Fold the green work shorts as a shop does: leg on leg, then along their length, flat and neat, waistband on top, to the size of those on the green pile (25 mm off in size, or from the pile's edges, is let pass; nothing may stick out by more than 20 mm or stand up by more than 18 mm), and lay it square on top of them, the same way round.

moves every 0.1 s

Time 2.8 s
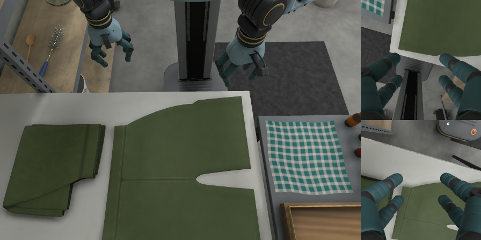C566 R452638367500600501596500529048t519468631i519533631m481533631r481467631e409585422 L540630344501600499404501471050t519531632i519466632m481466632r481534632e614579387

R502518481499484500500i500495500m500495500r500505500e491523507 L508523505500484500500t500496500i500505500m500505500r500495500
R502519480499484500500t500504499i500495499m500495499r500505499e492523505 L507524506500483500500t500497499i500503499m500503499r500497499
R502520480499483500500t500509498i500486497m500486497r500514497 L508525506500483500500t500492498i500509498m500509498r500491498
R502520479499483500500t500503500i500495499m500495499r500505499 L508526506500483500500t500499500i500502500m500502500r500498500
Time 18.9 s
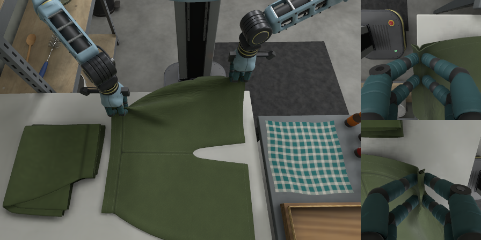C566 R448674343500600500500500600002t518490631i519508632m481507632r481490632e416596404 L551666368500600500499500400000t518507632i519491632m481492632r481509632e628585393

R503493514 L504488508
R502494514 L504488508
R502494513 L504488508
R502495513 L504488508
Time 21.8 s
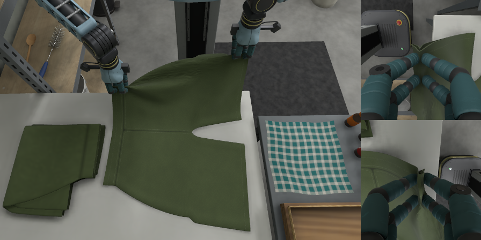C566 R449668360500600500500500600002t518490631i519508632m481507632r481490632e408597416 L551651380500600501500501400000t518507632i519491632m481492632r481509632e632579400

R502498503 L506498503
R502498502500500499500 L506497503
R503497501 L506496502
R503497500 L506495501
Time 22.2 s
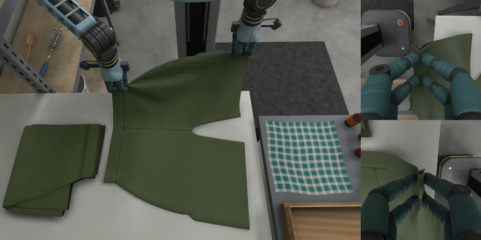C566 R449667361501600500500500600002t518490631i519508632m481507632r481490632e408597417 L551650381500600501500501400000t518507632i519491632m481492632r481509632e633579400

R503496500 L506494500499499500500
R503496500 L506493498
R503495499 L506491496
R503494497 L506490494
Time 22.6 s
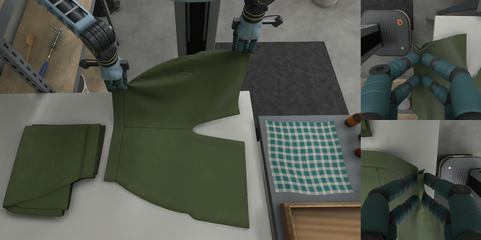C566 R449666361501600500500500600002t518490631i519508632m481507632r481490632e408597418 L551647381500600500500500400000t518507632i519491632m481492632r481509632e634578401

R503493494 L505487489
R503492490 L505486485
R502491487 L504483479
R502491485 L504483475
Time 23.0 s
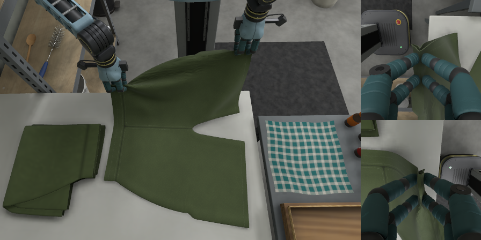C566 R449663358501600500500500600002t518490631i519508632m481507632r481490632e409596416 L551642376499600500500500400000t518507632i519491632m481492632r481509632e633578401

R502491484 L504482472
R502491483 L504483470
R503491482e498499503 L505485469e458483475
R503492482501500500500 L505487469
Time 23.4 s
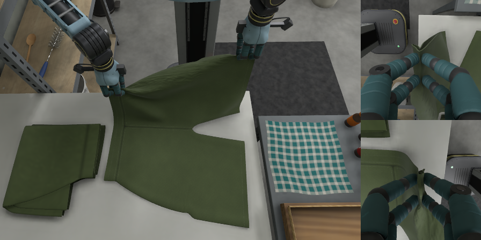C566 R448660352501600501500499600002t518490631i519508632m481507632r481490632e411594413 L551636366499600500500501400000t518507632i519491632m481492632r481509632e631577399

R503493481502500501500 L505488468
R502494480503500501500 L505489466
R502494479504500500500 L504490464
R502495478504500500500 L504490463
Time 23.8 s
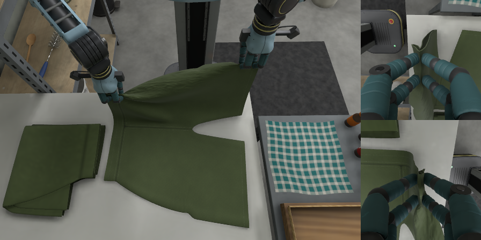C566 R448658345501600505500495600002t518490631i519508632m481507632r481490632e415591407 L550632355500600501501501400000t518507632i519491632m481492632r481509632e627576396

R503495479504500500500 L504492463
R503496479503500500500 L504494463
R503497479503500500500 L505496464
R503499480504500500500 L504498466
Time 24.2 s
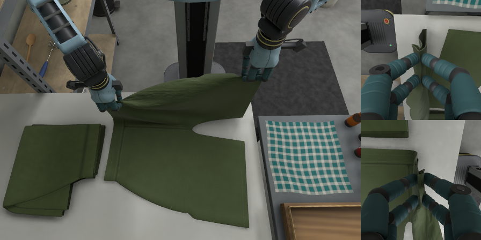C566 R448657338501600509500491600002t518490631i519508632m481507632r481491632e420590401 L550630342500600501501501400000t518507632i519491632m481492632r481509632e621577392

R502500481504500501500r500541467 L504499468
R502500482504500501500 L504501469
R502501483504500501500 L505502471
R503501484504500500500 L505503472
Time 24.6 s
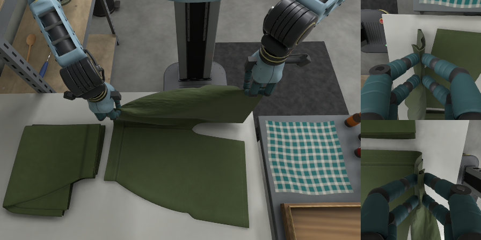C566 R447657332500599515500485599002t518490631i519508632m481507632r481491632e426591395 L550630332500600501501501400000t518507632i519491632m481492632r481509632e615578388

R503502485504500500500 L505504474
R503501485504499500500 L504504475
R503502486504499500500 L504505478
R503502487504500500500 L504505479
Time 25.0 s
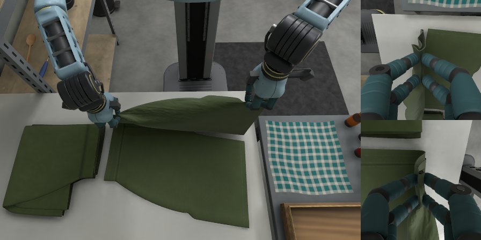C566 R447657327501598520500480598002t518490630i519508632m481508632r481491632e432592389 L550631323500600501501501400000t518507632i519491632m481492632r481509632e608581385

R503503489503500501500 L504505481
R503503490503500501500 L504505483
R503503492503500500500 L504505485
R503503493 L504506487
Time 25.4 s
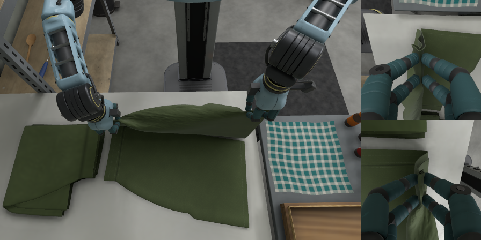C566 R448658323501597524500476597002t518490630i519508632m481508632r481491631e439594385 L550633316499600500501500400000t518507632i519491632m481492632r481509632e603583382

R503502496502500500500 L504504492
hold
hold
hold
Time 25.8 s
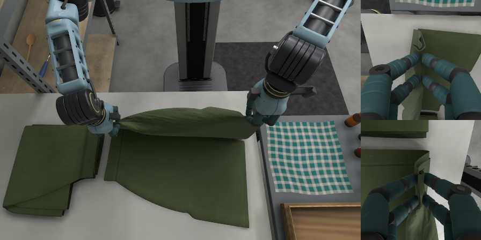C566 R448659322501597526500474597002t518490630i519508632m481508632r481491631e442595383 L550633314499600500501500400000t518507632i519491632m481492632r481509632e600584381

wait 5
R503500503
L505502503
R505500503 L506502504 B501499500
R506500504 L507502505 B502497499
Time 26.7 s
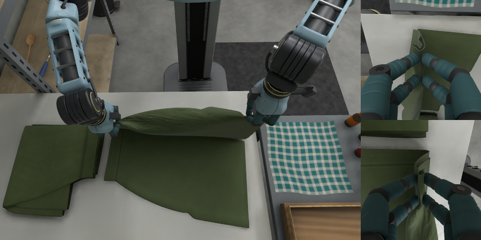C566 R448659322501597525500475597002t518490630i519508632m481508632r481491631e442595383 L550633315499600500501500400000t518507632i519491632m481492632r481509632e600584381

R508500504 L509501506 B503496499
R508501505 L510501506 B503495498
R510500505499499500500 L512501508 B504495498
R512500506 L513501509 B505494498
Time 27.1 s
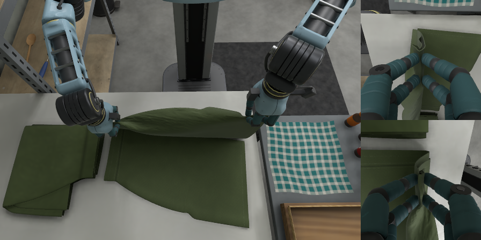C566 R447659322501597525500475597002t518490630i519508632m481508632r481491631e439595382 L550633314500600500500500400000t518507632i519491632m481492632r481509632e601584380

R513500507 L515501510500499500500 B505493498
R515501507500499500500 L516501509 B506492497
R516500508 L517501510 B506491497
R517500508 L518500511500499500500e485491498 B507490496
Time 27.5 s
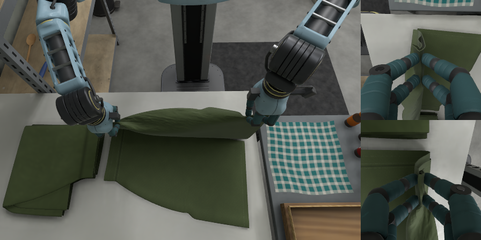C566 R447659321500597525500475597002t518490630i519508632m481508632r481491631e434594381 L550633314500600500500500400000t518507632i519491632m481492632r481509632e603583379

R519500509500499500500 L520501512 B507490496
R520500510 L521500513 B508489496
R522500510 L523501514501499500500 B509488496
R522500510501499500500 L523501514501498500500 B509488496
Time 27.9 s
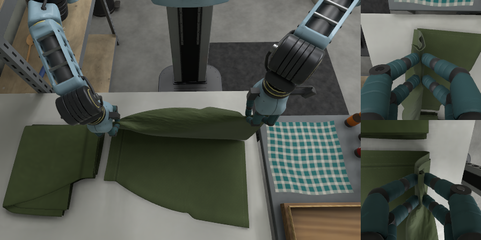C566 R447658322500597524500476597002t518490630i519508632m481508632r481491631e428593379 L550633314499600500500500400000t518507632i519491632m481492632r481509632e604581378

R522501510 L523501514 B509488496
R524501510501498500500e489500507 L525501515 B509487495
R525500511 L526500516500499500500 B510486495
R525500511500498499500 L525500516 B510486495
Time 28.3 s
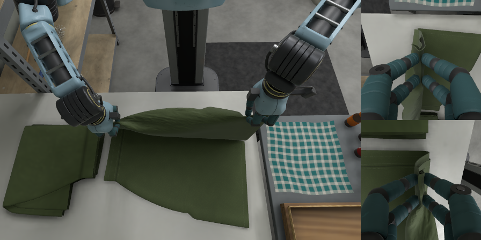C566 R447659322500597525500475597002t518490630i519508632m481508632r481491631e423592376 L550633314499600500500500400000t518507632i519491632m481492632r481509632e605581377

R525500511 L526500515500498500500 B511486495
R526500510 L527501515 B511486495
R526500511500499500500 L527501515 B510486495
R526500511 L527501516500499500500 B510486495
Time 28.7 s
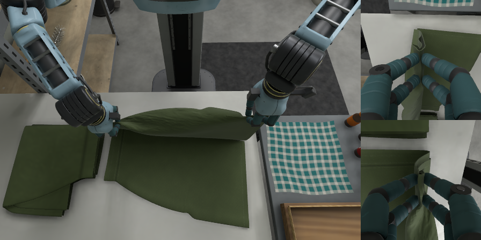C566 R448659322501597525500475597002t518490630i519508632m481508632r481491631e418591373 L550633314499600500500500400000t518507632i519491632m481492632r481509632e606582376

R525500511500498500500 L526500517500499500500 B510486495
R525500511 L526500516500498500500 B511485495
R525501510 L526501515 B510486495
R524501510500499500500 L526501514 B510486495
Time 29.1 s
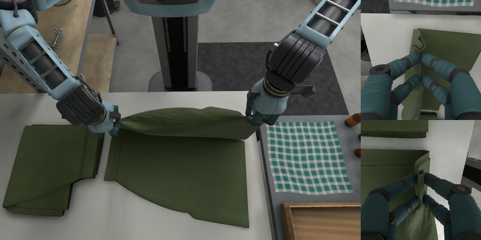C566 R448659322501597525500475597002t518490630i519508632m481508632r481491631e412591369 L550633314499600499501499400000t518507632i519491632m481492632r481509632e606583377

R524500510500499500500 L525501515501499500500 B510487495
R524499510500498500500 L525500515 B510487496
R522500509 L523499514 B509488496
R520499510 L521498515500499499500 B508489497
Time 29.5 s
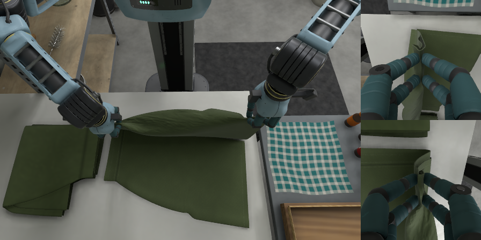C566 R449659321500597525500475597002t518490630i519508632m481508632r481491631e407590366 L551634313499600500500500400000t518507632i519491632m481492632r481509632e605585377

R516498513 L517496518500499499500 B508490497
R512497516499499499500 L513494520 B507492496
R509497516 L509493519500499499500e494493495 B505493492
R508500511500499499500 L508496514500499499500 B503495489
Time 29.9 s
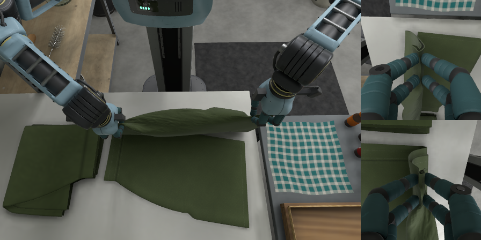C566 R450658321500597524499476597002t518490630i519508632m481508632r481491631e399589364 L553633315499600500501500400000t518507632i519491632m481492632r481509632e602585378

R510501506 L510500509 B504496490
R513503502501499500500 L514503505501499500500 B507495495
R514503501 L514504503501499500500 B508494497
R511502502 L511502504 B507494499
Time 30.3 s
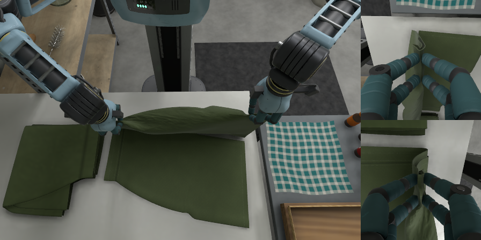C566 R450659322500597525500475597002t518490630i519508632m481508632r481491631e398590363 L552633315499600500500500400000t518507632i519491632m481492632r481509632e601586376

R507500504 L507499506 B505493499
R505499506e504498499 L505498507 B503494500
R504499505500499500500 L504498505 B502494500
R503500502500499500500 L504500502500499500500
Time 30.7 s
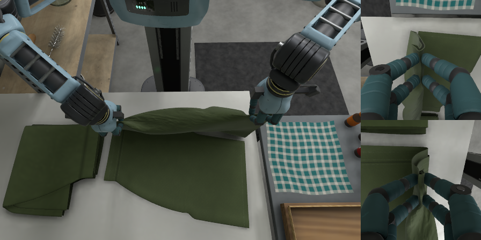C566 R450658322501597525500475597002t518490630i519508632m481508632r481491631e397589362 L552633315500600500500500400000t518507632i519491632m481492632r481509632e600586375

R500501500 L501501500
R494501501 L495500500500500500500 B501498501
R494500503 L494499502 B503498501
R495499506 L495498505 B504499500
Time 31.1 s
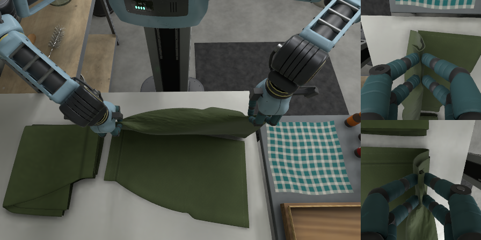C566 R449659322500597525500475597002t518490630i519508632m481508632r481491631e395589361 L551634315500600500500500400000t518507632i519491632m481492632r481509632e598586374

R498499508 L499499508 B506499500
R501499510 L501499511 B508500499
R502499512 L502499513 B510500499
R502500514 L502500515 B511500499
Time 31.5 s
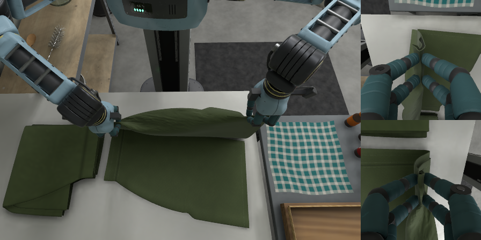C566 R448659321500597525500475597002t518490630i519508632m481508632r481491631e393589359 L550633314500600500500500400000t518507632i519491632m481492632r481509632e599587373

R502500516 L503500517 B513499499
R502499518 L503499519500499500500 B514499499
R502499519 L503498520 B515499498
R503499520 L503499522 B515499498
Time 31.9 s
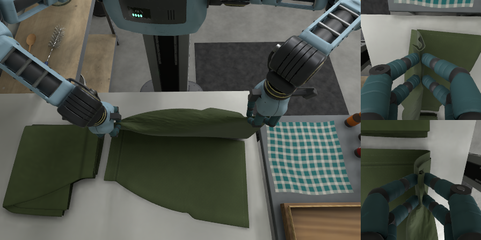C566 R448659321500597525500475597002t518490630i519508632m481508632r481491631e390588355 L551634314499600500500500400000t518507632i519491632m481492632r481509632e601590371

R503500521 L503499523 B516499498
R503500522500499500500 L503499524 B517499499
R503500522 L503499523 B517499499
R503499521 L503499523 B517499498
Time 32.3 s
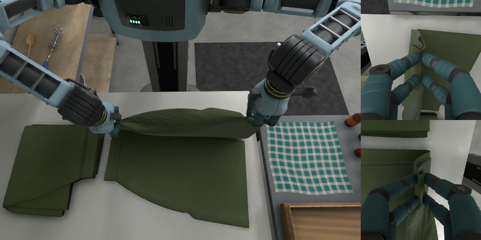C566 R448659321500597524500476597002t518490630i519508632m481508632r481491631e387587350 L551634314499600499500499400000t518507632i519491632m481492632r481509632e603593369

R503499521 L503499523 B516499498
R503499521 L503499522501499500500 B516499498
R503500521 L503499521 B515499499
R502500519501499500500 L503499520 B514499499
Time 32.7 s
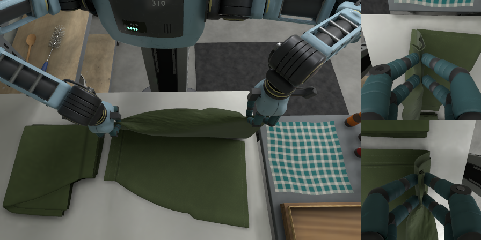C566 R448659321500597524500476597002t518490630i519508632m481508632r481491631e384586346 L550633314499600500500500400000t518507632i519491632m481492632r481509632e604597366

R502500517 L502499518 B512499499
R502499516 L502499517 B511500499
R501499514 L502499515 B510500499
R501499512 L502499513 B508500499
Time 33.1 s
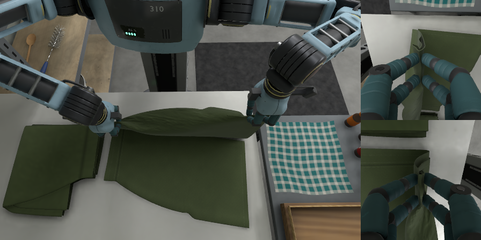C566 R448659322500597525500475597002t518490630i519508632m481508632r481491631e382586342 L551633315499600500500500400000t518507632i519491632m481492632r481509632e604600365

R501500509 L501499510 B506499499
R500500507 L500499508 B505499500
hold
R499499503
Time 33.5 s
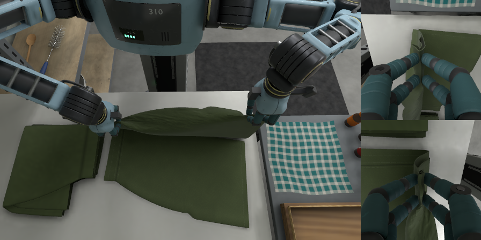C566 R448659322500597525500475597002t518490630i519508632m481508632r481491631e381586340 L550633315499600500500500400000t518507632i519491632m481492632r481509632e604602364

hold
hold
hold
hold
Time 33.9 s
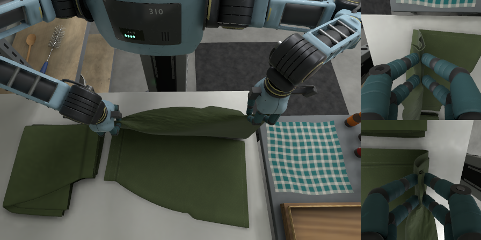C566 R448659323500597525500475597002t518490630i519508632m481508632r481491631e381586340 L551633315499600500500500400000t518507632i519491632m481492632r481509632e604602364

hold
hold
hold
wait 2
R499500498 L499500496
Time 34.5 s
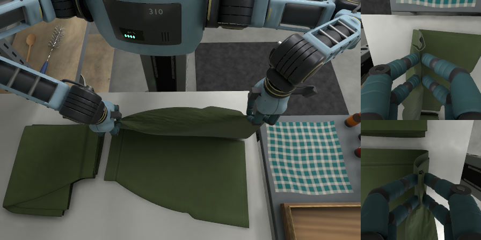C566 R448659322500597525500475597002t518490630i519508632m481508632r481491631e381586340 L551634315499600500500500400000t518507632i519491632m481492632r481509632e604602364

R499501495501500500500 L498501490501500500500
R498503492502500500500 L498502485
R498504490 L498502482502501500500
R498504489502501500500 L498503481502501500500
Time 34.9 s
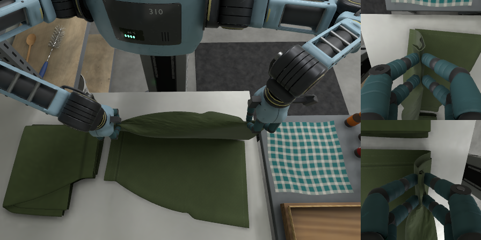C566 R448660319500596527500473596002t518490630i519508632m481508632r481491631e382587339 L550634310499600503500503400000t518507632i519491632m481492632r481509632e603599361

R498504489502501500500 L498504480
R498505489503501500500 L498505479502500500500
R497505488 L497506477502500500500
R497506487503500500500 L497508476502500500500
